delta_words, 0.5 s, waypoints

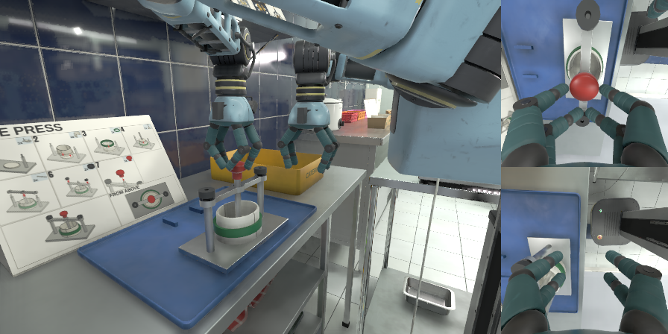R 124 144 570, -1 100 -1, 85 0 -53, 59, tips 18 -38 131, 19 37 131, -19 37 131, -19 -37 131. L -41 129 523, -3 100 -1, 84 2 -54, 41, tips 18 28 130, 19 -30 131, -19 -9 126, -19 9 126. Base. Camera 310, -1 25 97, 100 2 0

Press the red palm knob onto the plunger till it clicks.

R right 3 up 9 away 8 tipaway 0 open 1t500500500i500501500m500501500r500499500 L left 8 up 61 near 54 tipaway 0 open 19t500510501i500492500m500472505r500527505 B500500500
